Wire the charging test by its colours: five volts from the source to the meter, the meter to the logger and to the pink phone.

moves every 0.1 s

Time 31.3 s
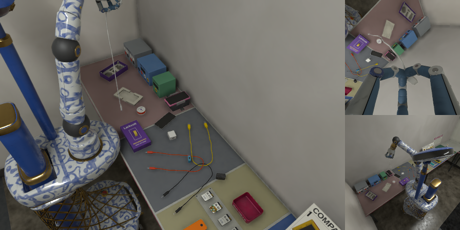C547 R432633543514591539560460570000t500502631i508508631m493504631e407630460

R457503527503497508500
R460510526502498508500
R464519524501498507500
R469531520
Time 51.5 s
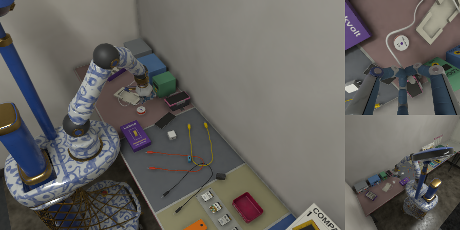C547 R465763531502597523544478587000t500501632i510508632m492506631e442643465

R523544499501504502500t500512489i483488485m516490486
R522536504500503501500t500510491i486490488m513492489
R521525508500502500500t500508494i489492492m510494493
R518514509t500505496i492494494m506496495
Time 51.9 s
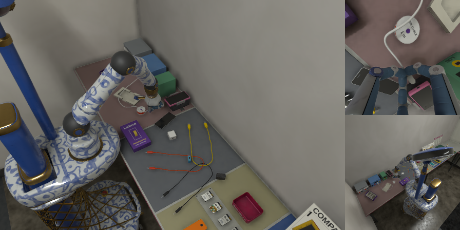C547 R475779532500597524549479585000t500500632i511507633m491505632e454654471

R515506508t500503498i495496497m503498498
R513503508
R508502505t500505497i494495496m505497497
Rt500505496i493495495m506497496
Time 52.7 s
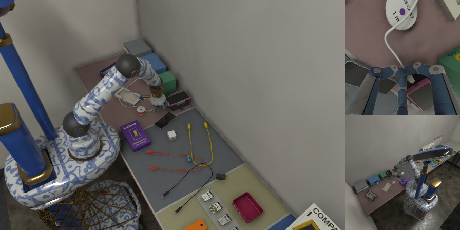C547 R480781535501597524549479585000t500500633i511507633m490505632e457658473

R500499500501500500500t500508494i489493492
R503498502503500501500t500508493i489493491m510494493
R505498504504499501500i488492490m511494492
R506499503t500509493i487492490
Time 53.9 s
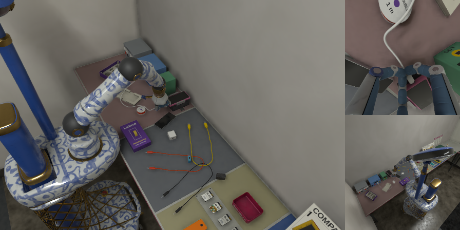C547 R483781538499596528548476584000t500500633i511507633m491505632e460661471

Rt500514488i482489484m516491486
Ri481488483m517490485
R501500500t500514487
R499500499t500515487i480488482m518490484
R498500498t500515486i480487481m518490483
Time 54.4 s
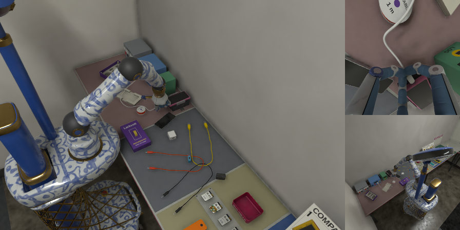C547 R483781538500596528548476584000t500500632i511507633m491505632e460660470

R497500498t500515486i479487481m519489483
Ri480487481
Rt500516485i479486479m519488481
Rt500514487i480487482m518489484
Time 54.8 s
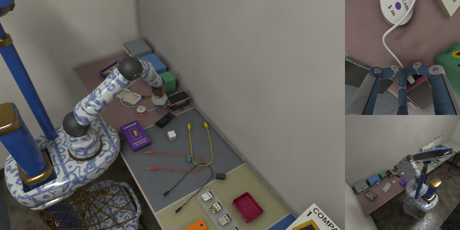C547 R482781537500596528548476584000t500500632i510507633m491505632e460660470

Ri481488482m517490484
R500500499501500501500
R500501499505500504500
R500502499509499507500
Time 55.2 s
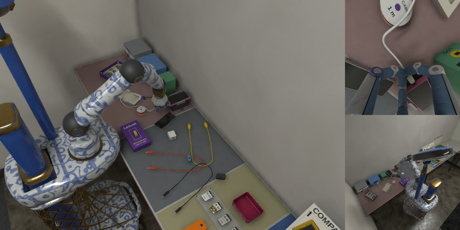C547 R482781537496595532549474583000t500500632i510507633m491505632e462661468

R502501500507499505500t500515486i480487481m518489483
R504500502t500516484i478486478m521488480
R503501503501500500500t500514487i481488482m517490484
hold
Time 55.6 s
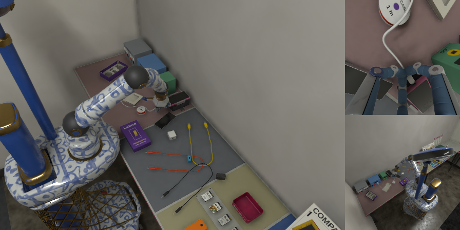C547 R483782538493593537549471582000t500500632i511507633m491505632e466665463

R503499501t500516485i479487479m519489481
Rt500518483i477485476m522488478
Rt500519481i475484473m523487475
R503500501
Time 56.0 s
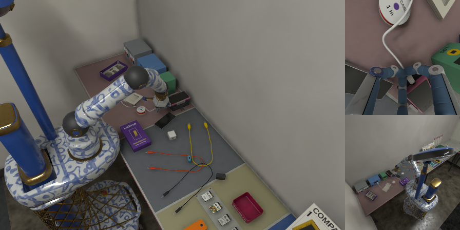C547 R483781538493593537549471582000t500500632i510507633m491505632e466665462

hold
hold
R501500500
R499500499
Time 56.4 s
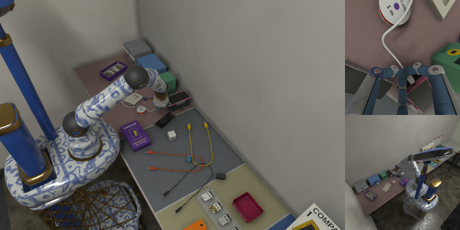C547 R483782538493593537549471582000t500501632i510507633m492505632e466665462

R498499499i475484474
R497499498t500517483i477485476m522487478
Rt500514487i481487482m518489483
Rt500513489i482488484m516490486
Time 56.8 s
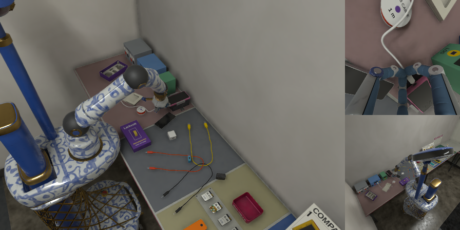C547 R482781537493593537549471582000t500501632i510507633m492505632e466664462

Rt500511491i485490488m513492489
Rt500508493i488492491m510494492
R500500500t500506495i491494493m507496494
R501500501502501499500t500504497i495496496m504498497
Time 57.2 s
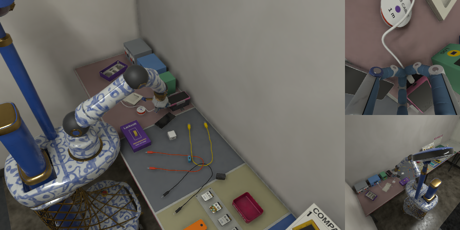C547 R482781537493593537549471582000t500500633i511507633m491505632e466664462

R503501502503502499500
R504501503502502499500i493496495m505497497
R504501503t500505496i492495495m506497496
R504500502t500506495i492495494m507496495
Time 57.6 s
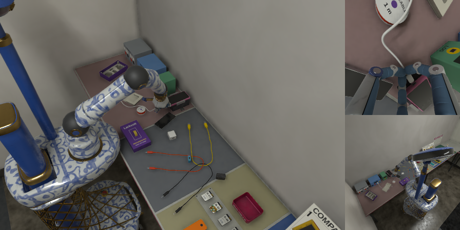C547 R483782538495592540551468580001t500499633i511506634m490505632e466664462

R504500502i491495493m508496495
Rt500508494i490495493
Ri489495492m509496494
Rt500509493i489494491m510496493
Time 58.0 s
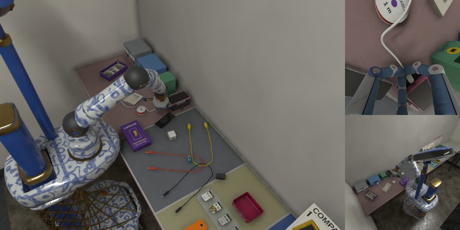C547 R483782538495592540551468580001t500498634i511506633m491504632e466665462

Rt500510493i488494491
Rt500510492i487493490m511495492
R502499501t500511492
R500499500t500511491i486493489m512494491
R498500499t500512491i485492488m513494490
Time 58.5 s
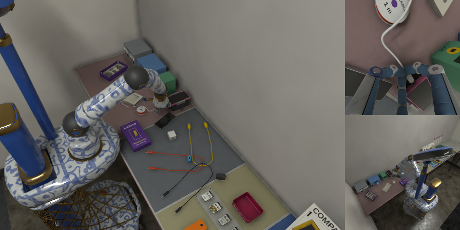C547 R483782538495592540551468580000t500499633i511506633m491504632e466664462

R497500498
Rt500512490i485491487m514493489
Ri484490486m514492488
Rm515492488
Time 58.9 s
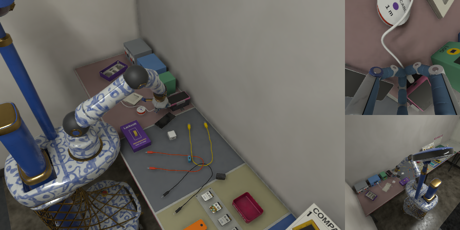C547 R482782537495592540551468580000t500500633i511507633m491505632e466664462

Rt500513489i483490485m515491487
Rt500513488i482489484m516491486
R500497499500498500500t500514488
R500494499500497499500i481488483m517490485
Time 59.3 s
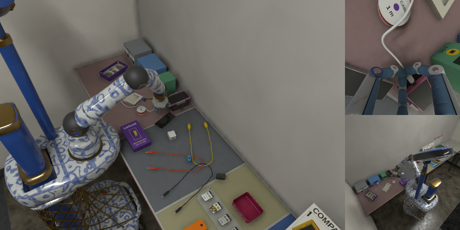C547 R482781537495592540549468581000t500500633i511507633m491505632e466664461

R501496500t500514487i481488482m518490484
R502500502500499500500
R503501502
R503500501
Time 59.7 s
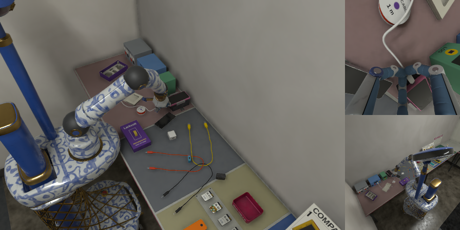C547 R483781538494592540548468582000t500500633i511507633m491505632e466664461

Rt500515486i480487481m519489483
Rt500516485i478487479m520488481
Rt500517484i478486478m521488480
Ri477486477m521488479
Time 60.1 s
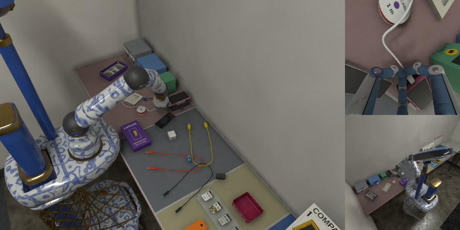C547 R483781538494592540548468582000t500500633i510507633m491505632e466664461

R502499501t500518483
R503499502i476485476m522487478
R505500503t500518482i476485475m522487477
R509500505i475485474m523487476
R511499506t500519481
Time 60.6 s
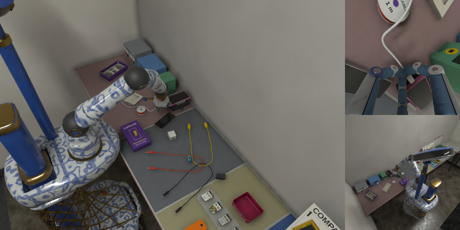C547 R484781538494592539548468582000t500500633i510506633m491504632e467665461

R513499507t500520481i475485473m523487475
R513500507t500518483i477487477m521489479
R513500507t500517486i480489481m519491483
R513499507t500515489i482491485m516493487
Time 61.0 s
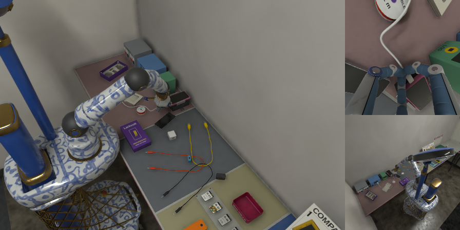C547 R485781539494592539548468582000t500498633i511505633m491502632e467666462

Rt500513491i485493488m513495490
R512500506t500513492i486494490m512496491
Rt500514491i484495489m513496490
Rt500514490i483495488m513496489
Rt500515489i482495487m514496488
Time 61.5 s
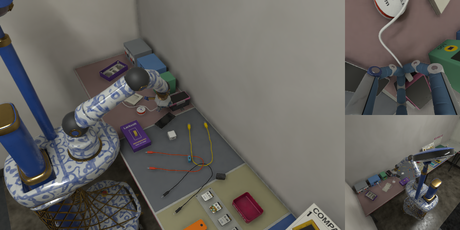C547 R486781539494592539548468582001t500496634i513502633m491501632e467666462

hold
R511501506t500516488i481495485m515495486
R512501506
R513501507t500517487i480494484m516495485
R514501507
Rt500518486i478494483m517494484
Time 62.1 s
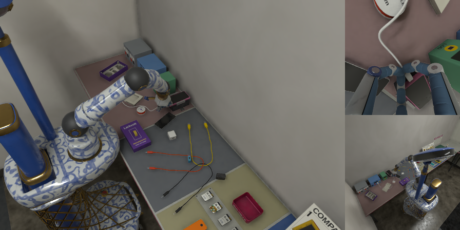C547 R486781540495592539548468582001t500496634i513501633m491501632e467666462

R514501507i478493482m518494483
hold
Rt500519484i477493480m519493481
R512501507
R507500504t500511489i483496486m512496487
R501500501t500494497i495503495m499504496
R501500500t500483499i505509499m490509500
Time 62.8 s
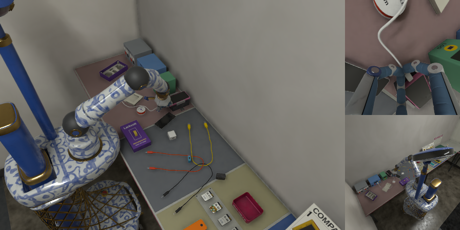C547 R486781540495592540548467581002t500496632i513501632m491501631e467665462

Rt500480501i507510501m488510502
Ri509509502m487512504
R501498500t500494500i505504501m486512505
R497487497i501502500m486513505
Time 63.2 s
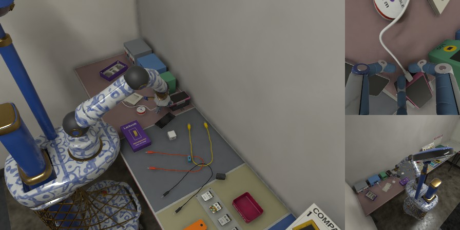C547 R485780539495592540548467581025t500476633i521511633m486506629e466664462

R493474493t500501499i499500500m486513505
R490463485499497499500t500501500m495505502
R494457478497495495500m503497500
R511466473494489488500m506495499
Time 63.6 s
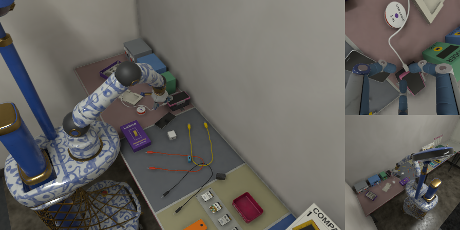C547 R482765533497592538544467583034t500477632i520511633m475516634e458653455

R529478470492484483500m505495499
R540489471490480482500
R544495473489477483500
R544500475489475488500e514512490
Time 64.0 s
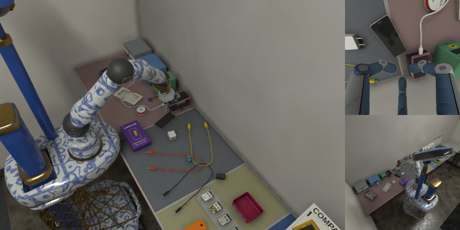C547 R496759522511595529514470594030t500477633i520511633m480512633e454649451

R545504474488474493500e524522486
R544510475488475499500
R539515477489478504500
R532521481491482506500
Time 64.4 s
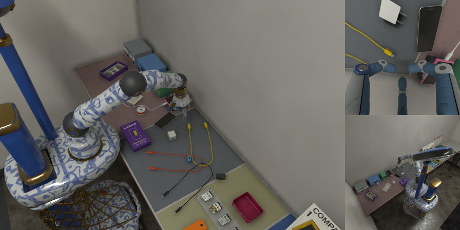C547 R517763510507599516472487595029t500477633i520511633m480511633e467661446

R525524484493485505500
R516522489495491503500
R510518493497496501500
R505511496
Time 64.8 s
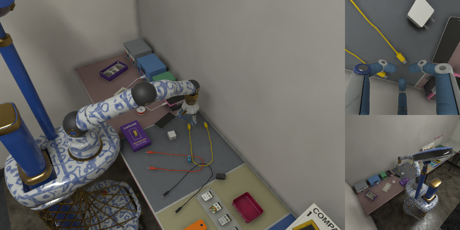C547 R525773505499600508458492590029t500477633i520511633m480511633e474674448

R502504499
R500501500
hold
hold
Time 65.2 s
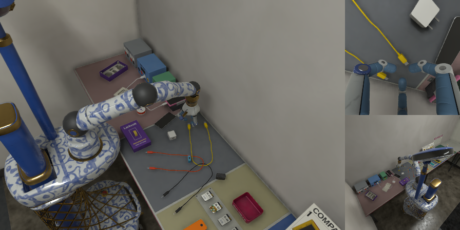C547 R525774504499600508458492590029t500477633i520511633m480511633e474674448

hold
R500509495
R501520491500499500500
R501524491
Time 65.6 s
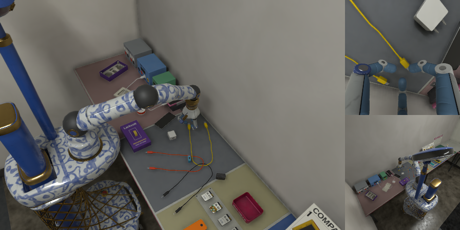C547 R526779502499600508457492590029t500477633i520511633m480511633e475676447

R501523493
R500519496
R500513499
R500507499
